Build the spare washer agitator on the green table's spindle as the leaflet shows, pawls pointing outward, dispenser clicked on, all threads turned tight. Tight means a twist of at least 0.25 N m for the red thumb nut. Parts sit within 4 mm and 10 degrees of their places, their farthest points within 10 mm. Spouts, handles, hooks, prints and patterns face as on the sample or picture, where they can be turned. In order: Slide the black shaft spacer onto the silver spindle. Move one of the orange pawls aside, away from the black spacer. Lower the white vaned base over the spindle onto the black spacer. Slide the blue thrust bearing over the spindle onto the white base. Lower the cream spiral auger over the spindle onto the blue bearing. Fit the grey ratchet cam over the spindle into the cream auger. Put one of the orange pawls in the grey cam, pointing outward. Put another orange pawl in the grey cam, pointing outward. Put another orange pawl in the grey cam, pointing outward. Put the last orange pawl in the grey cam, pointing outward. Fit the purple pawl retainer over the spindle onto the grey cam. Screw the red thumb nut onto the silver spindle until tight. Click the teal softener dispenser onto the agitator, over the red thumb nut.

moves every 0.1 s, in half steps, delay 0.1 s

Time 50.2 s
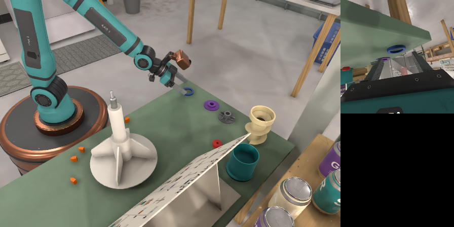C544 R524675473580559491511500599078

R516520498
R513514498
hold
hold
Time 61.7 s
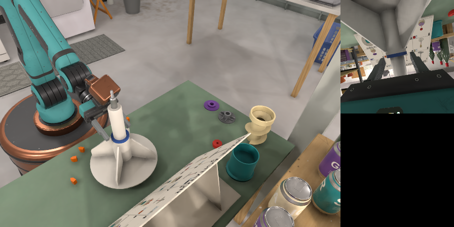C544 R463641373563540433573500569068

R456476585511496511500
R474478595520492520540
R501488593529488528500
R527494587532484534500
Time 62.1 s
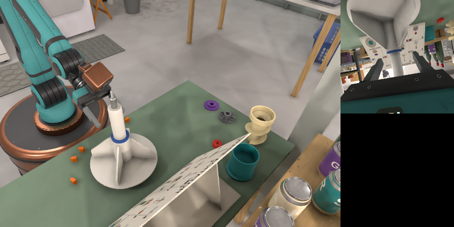C544 R457638385562547437571500570092

R563498578532482534500
R594498569527480532500
R620498558524482527500
R636498546519482521500
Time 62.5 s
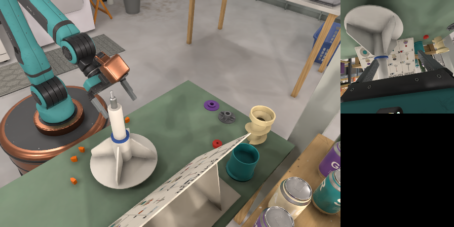C544 R466637397557566452564500577108

R648498535513484515500
R653498526509486511500
R656498521506488508500
R656498515506490506500
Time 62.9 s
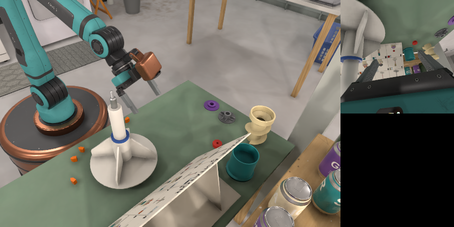C544 R488638402554575461558501581108

R656498512504492504500
R656498509504492501500
R654498508
R654498508501494501500
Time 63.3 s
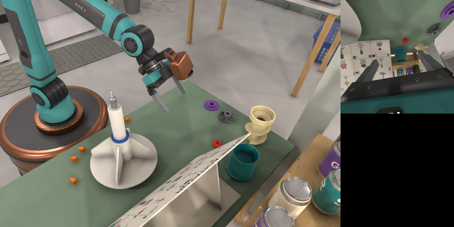C544 R512638404553577465555500584108

R654498508
R653498506501496501500
R654498505
R653498506501496501500
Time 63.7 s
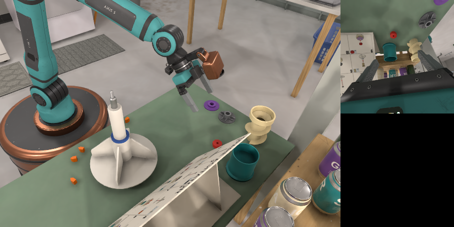C544 R535638406553578467553500585108

R654498505
R650498506
R642498507501498501500
R626498505
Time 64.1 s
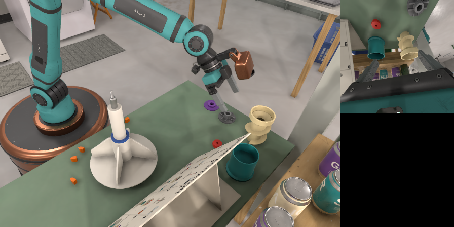C544 R559638407553579468552500586108

R600496503
R575498503
R550496501
R531496500
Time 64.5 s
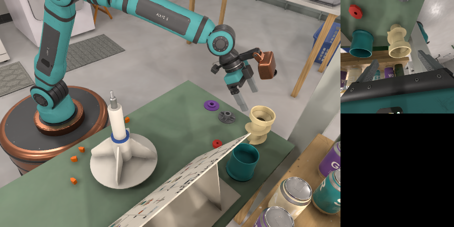C544 R575638408552580469551500586108

hold
hold
hold
hold
hold
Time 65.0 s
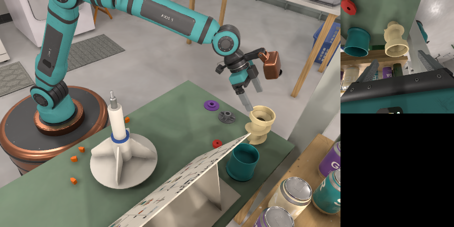C544 R578638408552579469551500586108

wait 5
R496494499
hold
hold
hold
R500500497
R507512493
R515526487
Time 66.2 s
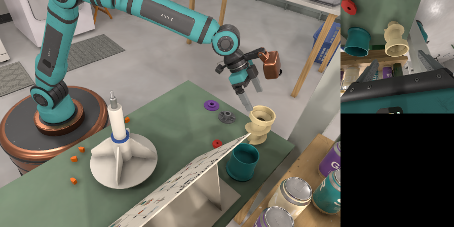C544 R578638407552579469551500586108

R527544481
R534556477
R535558475
R532552478
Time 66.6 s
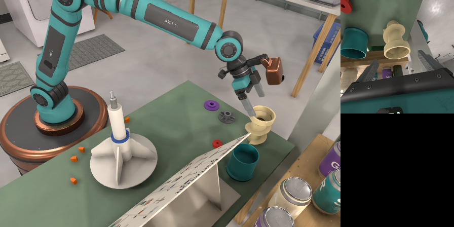C544 R581643405552579469551500586108

R525540483
R518530487
R513522490
R508516491
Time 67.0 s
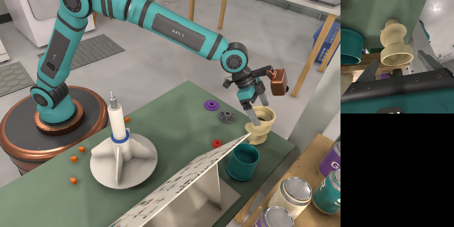C544 R586651402552579469551500586108

hold
hold
hold
R500496500500500500496
